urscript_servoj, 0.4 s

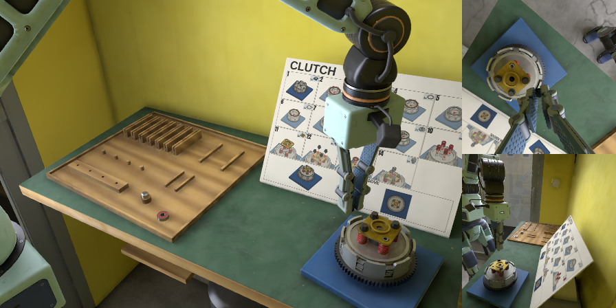R joints 23 41 -15 82 12 59 -106, 509 -309 169, -1 0 -100, -91 41 1, 9. Torso joints 401. Base. Camera 8 -545 610, 59 60 -54, 69 -72 -6
servoj([0.3960, 0.7166, -0.2694, 1.4373, 0.2062, 1.0224, -1.8584])
rq_move(239)
set_torso([0.401])
set_base([0.000, 0.000, 0.0000])

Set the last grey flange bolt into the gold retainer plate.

servoj([0.5068, 0.8495, -0.2315, 1.2371, 0.1998, 1.0749, -1.9945])
rq_move(254)
set_base([0.000, 0.000, -0.0004])
